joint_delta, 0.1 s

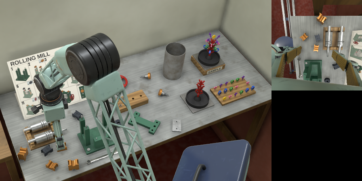R joints 79 25 119 0 36 -69, 156 -616 117, 0 1 -100, -17 -99 -1, 143. Torso joints 33. Base. Camera 411 469 1611, -34 -58 -74, -88 47 4

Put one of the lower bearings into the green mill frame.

R508522523503450490460 B500500500
